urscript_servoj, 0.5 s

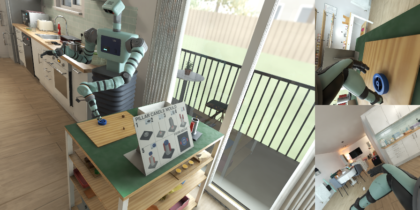R joints -23 25 18 140 49 -43 91, 372 -327 329, 72 66 -20, 68 -73 2, 81, tips 13 -10 103, 18 89 104, 3 90 105. L joints 46 14 -47 56 52 -133 126, 493 217 64, -37 31 -88, -65 -76 0, 69, tips 12 2 105, 20 -80 106, 6 -80 106. Torso joints 368. Base. Camera 1422 911 723, -87 -28 -42, -37 92 16
servoj([-0.4017, 0.4431, 0.3195, 2.4515, 0.8512, -0.7472, 1.5960]) # right
rq_move(0) # right
set_thumb([0.013, -0.010, 0.103]) # right
set_index([0.018, 0.089, 0.104]) # right
set_middle([0.003, 0.090, 0.105]) # right
servoj([0.8086, 0.2366, -0.8212, 0.9748, 0.9076, -2.3155, 2.2009]) # left
rq_move(35) # left
set_thumb([0.012, 0.002, 0.105]) # left
set_index([0.020, -0.080, 0.106]) # left
set_middle([0.006, -0.080, 0.106]) # left
set_torso([0.368])
set_base([0.000, 0.000, 0.0000])

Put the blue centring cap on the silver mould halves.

servoj([0.7975, 0.2491, -0.8437, 0.9562, 0.8882, -2.2490, 2.1730]) # left
set_thumb([0.012, 0.001, 0.105]) # left
set_middle([0.005, -0.080, 0.106]) # left
set_base([0.000, 0.000, 0.0003])
